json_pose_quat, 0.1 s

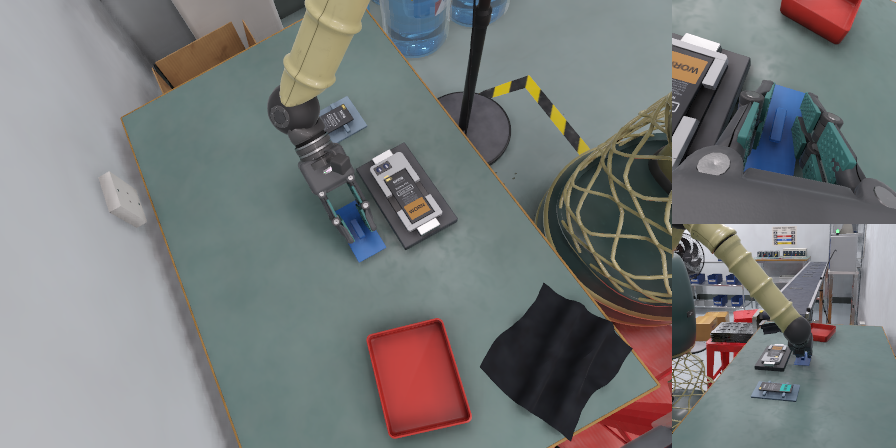R 778 -223 39, 1 77 -64, 100 -1 0, 32. Camera 827 62 770, -2 -39 -92, -87 47 -18
{"arm": {"position": [0.778, -0.223, 0.039], "rotation": [0.297, -0.646, -0.636, -0.301], "gripper": 0.032}}

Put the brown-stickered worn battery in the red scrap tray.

{"arm": {"position": [0.778, -0.223, 0.046]}}
